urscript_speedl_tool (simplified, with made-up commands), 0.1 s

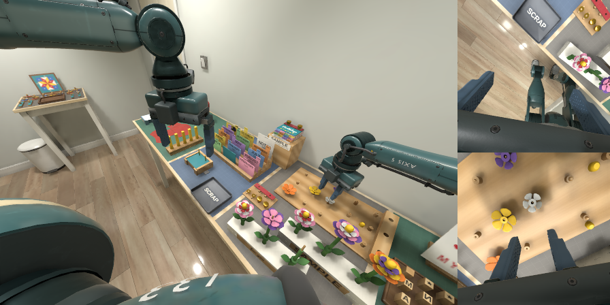R 362 455 350, 0 100 -2, 39 -1 -92, 40. L -99 210 293, 0 100 0, 94 0 -34, 110. Base. Camera 551, 0 62 79, 100 0 0

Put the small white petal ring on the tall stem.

right: speedl(in_tool([0.088, 0.021, 0.088, 0.00, 0.00, 0.00]), a=5)
right: rq_move(163)
left: speedl(in_tool([0.000, 0.000, 0.000, 0.00, 0.00, 0.00]), a=5)
left: rq_move(0)
set_base([0.000, 0.000, 0.00])
